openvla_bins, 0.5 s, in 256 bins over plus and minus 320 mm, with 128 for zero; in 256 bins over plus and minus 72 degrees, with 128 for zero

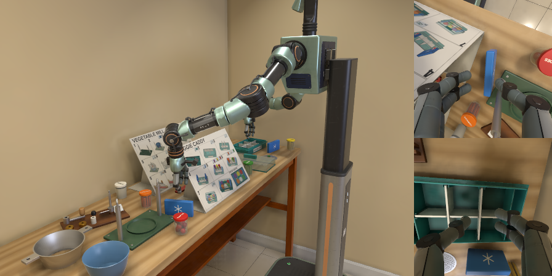R 291 -18 2237, 9 94 34, 50 -34 80, 38, tips 0 -28 146, 12 27 146, -12 27 147. L -104 192 1320, 9 87 49, -21 50 -84, 37, tips 0 28 146, 12 -26 146, -12 -26 146. Base. Camera 1520, -3 -97 -26

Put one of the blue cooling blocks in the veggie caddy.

158 124 110 118 62 114 76 128 128 128 128 128 128 128 128 128 128 128 128 128 128 128 75 128 128 128 128 128 128 128 128 128 128 128 128
